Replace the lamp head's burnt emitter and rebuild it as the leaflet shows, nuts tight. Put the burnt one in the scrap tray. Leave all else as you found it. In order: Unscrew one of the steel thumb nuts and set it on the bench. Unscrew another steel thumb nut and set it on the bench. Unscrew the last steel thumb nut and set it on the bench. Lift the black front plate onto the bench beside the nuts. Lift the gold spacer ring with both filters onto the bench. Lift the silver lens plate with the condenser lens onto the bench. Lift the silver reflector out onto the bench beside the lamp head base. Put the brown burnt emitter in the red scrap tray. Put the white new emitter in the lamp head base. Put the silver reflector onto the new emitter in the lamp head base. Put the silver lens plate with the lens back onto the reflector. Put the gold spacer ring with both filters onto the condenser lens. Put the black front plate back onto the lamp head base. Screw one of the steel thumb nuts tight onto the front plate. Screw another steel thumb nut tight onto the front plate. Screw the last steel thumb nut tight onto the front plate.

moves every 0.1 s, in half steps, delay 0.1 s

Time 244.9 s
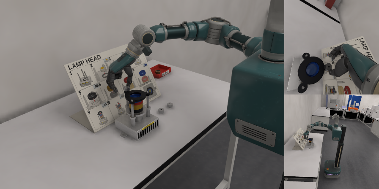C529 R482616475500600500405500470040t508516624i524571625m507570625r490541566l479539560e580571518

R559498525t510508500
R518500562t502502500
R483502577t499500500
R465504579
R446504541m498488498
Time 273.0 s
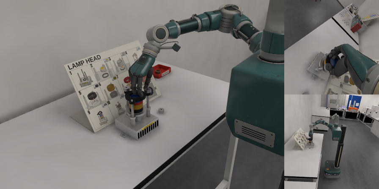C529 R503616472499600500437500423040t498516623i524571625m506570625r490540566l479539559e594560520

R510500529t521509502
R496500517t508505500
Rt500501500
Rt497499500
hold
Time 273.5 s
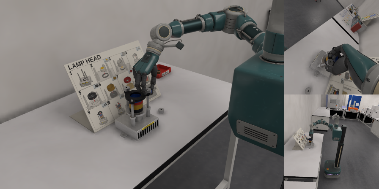C529 R504616475500600500436500423032t517524624i524571625m506570625r490540566l479539559e595562521

Rt498504500i500496500m501495500
hold
Rt500505500i500495500m500495500
Rt500499500i500495500m500495500
Rt500499500i500495500m500495500
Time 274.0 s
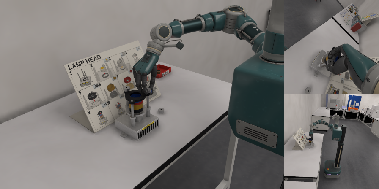C529 R505616475500600500436500423023t515527625i524565625m506565626r490540566l479539559e595562521

Ri500495500m500499500
Ri500495500
Rt501511498i499496499m500495498r500500499l500500499
Rt501519495i498493497m499490496r500500497l500500497
Rt501517495
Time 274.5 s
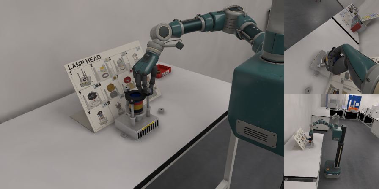C529 R504616475500600500436500423020t515528624i524562626m506562625r490540565l479539558e595562521

R500500498500508500500t501518494i499491496r500500497l501500497
R500498498500520500500i499491497m500491496r500500497
R500498498500532500500r500500497l500500498
R500498498500542500500t502517495m500490496r500500497l500500498e517464494
R500498498500548500500
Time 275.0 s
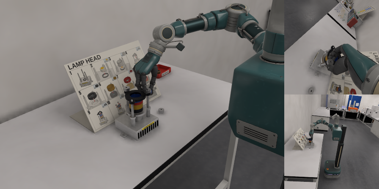C529 R505616475500600500422500437018t513529624i524561625m506563625r490540560l479540554e598558521

R500498498500548500500t504520494i498491497m499488495r500501497l500501498
R500498498500548500500t506522493i498491497m499487495l500501498
R498498500500550500500t507525491i498491496m499485493
R498498500502544500500t509524492m499484493r499501499l500501499e497448478
R498498500502532500500i498492497
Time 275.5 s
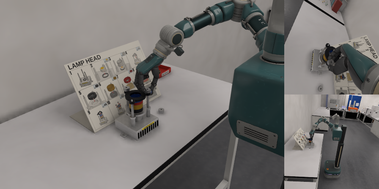C529 R505616475500600500404500472016t509530623i523558624m508564626r490541557l479541552e600546517

R500500500500488500500t512524492r500501499l500501499
hold
hold
R500500498
hold
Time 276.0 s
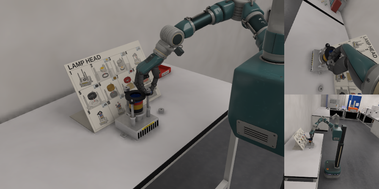C529 R505616475500600499406500467017t512530624i523558624m507564626r490542556l478542551e600547517

Rt506514496i499496498m499490496
R500498498t501501500i500499500m500499500
Rt500499500i500501500m500501500
Rt500499500i500502500m500501500
Rt500499500i500502500m500502500
Rt500498500i500502500m500502500
R502488498t502493500i500510500m499507499r500499502l500499501
R502464500t503494500i500512500m499505499r500498506l501498505
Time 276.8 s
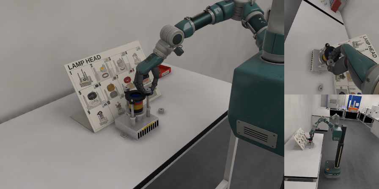C529 R505616475500600499405500467027t512525624i524564625m508569626r490542557l478542551e600547517

R507450509500496500500t503497501i500508501r500499506l500499504
R517458522500490500500t502500500i500502501r500500503l500499502
R529484543500484500500r500500502l501498503
R538518562502478500500r500500502
R543548573502472500500
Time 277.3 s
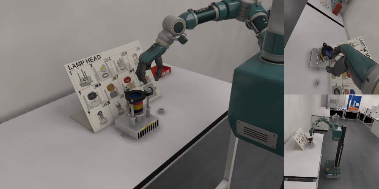C529 R510609484500600500409500458035t515522624i524572626m507572625r491540563l479538557e609552520

R543568571502466500500r500500502l500500501
R540580562500462500500r500500502l500500501e530568517
R532594547502460500500
R520604534502462500500l500501501
R510610519502466500500
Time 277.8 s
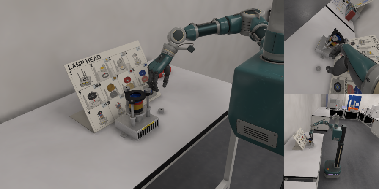C529 R519631498500600500427500432035t515522624i524572626m507572625r491540566l479538559e615569524

R505602507502472500500l500501501e474548503
R502580500502480500500e476534501
R502548498502490500500
R502522496500496500500
hold
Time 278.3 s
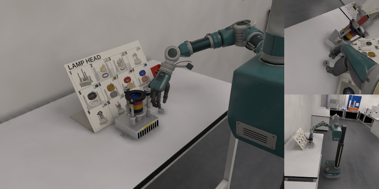C529 R519648500500600500438500421035t515522624i524572626m507572625r491540566l479539560e610578525

hold
R500498498
R500500498
R500514498
R500530498t500501500i500497500m500498500
R500538498t500504500i500494500m500495500
R498534498i500494500
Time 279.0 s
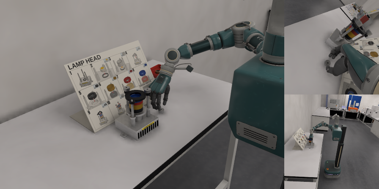C529 R519652500500600500438500421033t515522624i524570626m507571625r491540566l479539560e609581525

R500522498t500503500i500494500m500495500
Rt500503500i500494500m500495500
Rt500503500i500494500m500495500
Rt500501500i500499499m500495500
Rt500499500i500500499m500495500
